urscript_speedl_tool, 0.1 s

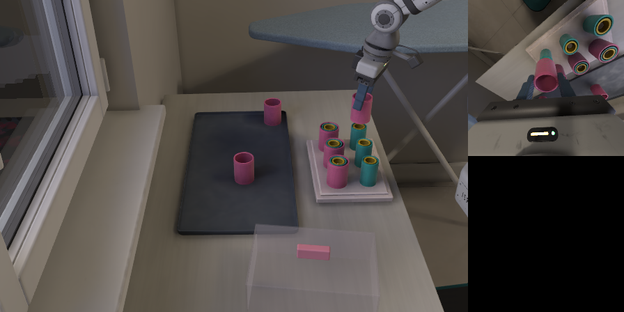R 283 663 1172, -15 98 9, -51 0 -86, 46. Camera 821, -2 57 82, 100 4 0

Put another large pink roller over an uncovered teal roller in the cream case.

speedl(in_tool([0.015, 0.008, 0.056, 0.00, 0.00, 0.00]), a=5)
rq_move(157)
